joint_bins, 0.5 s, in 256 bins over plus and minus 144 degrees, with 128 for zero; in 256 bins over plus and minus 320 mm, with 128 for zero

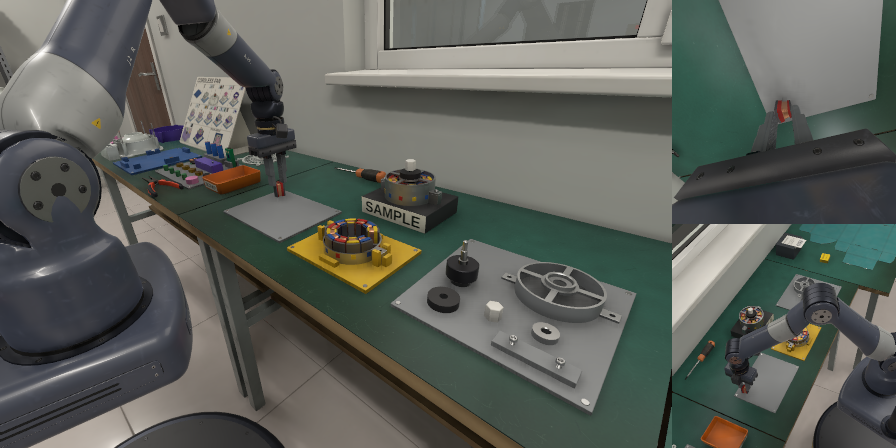R joints -40 51 71 0 57 -63, 468 343 52, 0 0 -100, -97 -23 0, 23. Torso joints 428. Base. Camera 174 -464 343, 44 78 -45, 85 -52 -6

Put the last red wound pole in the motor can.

131 122 131 128 131 132 0 128 128 128 128
